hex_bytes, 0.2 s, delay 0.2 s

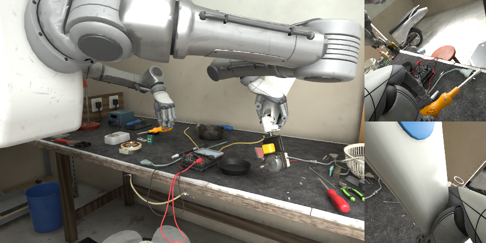R 275 194 843, 3 98 20, 90 6 -44, 11, tips 17 37 132, 24 66 132, 7 63 132, -12 75 132. L -84 272 1138, 0 100 0, -54 0 84, 18, tips 15 -32 134, 24 -65 135, 6 -68 135, -11 -65 131. Camera 389, 0 22 98, 100 1 0

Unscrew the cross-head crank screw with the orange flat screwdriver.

80D7D17F481F7DC7B0FFF8007F380180080080080080080080080080082E7C37EC80B7C8856F73800800800800800800800800800800800800
